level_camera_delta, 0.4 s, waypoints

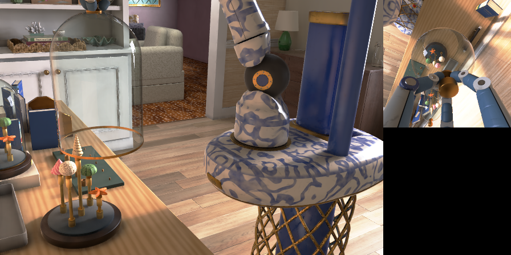R -173 15 707, -8 100 -5, -86 -10 -51, 13, tips 0 -14 146, 13 7 147, -12 7 146. Base. Camera 547, 1 33 94, 100 -4 0

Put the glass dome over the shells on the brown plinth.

R426512599498500501487t500508496i487493492m511494495 B500500500
